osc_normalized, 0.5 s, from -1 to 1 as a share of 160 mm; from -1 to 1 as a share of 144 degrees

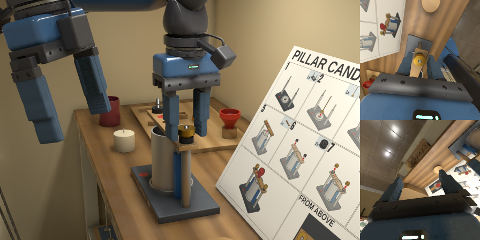R 342 -327 1082, 23 -10 -97, 49 87 3, 94. L 499 -174 1004, 0 0 -100, -96 -29 0, 40. Base. Camera 395 -861 1254, 13 94 -32, 99 -14 0

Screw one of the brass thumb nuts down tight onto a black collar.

[0.000, 0.000, 0.000, 0.000, 0.000, 0.000, -1.00, 0.003, 0.001, 0.002, 0.000, 0.000, -0.231, 0.55, 0.000, 0.000, 0.000]
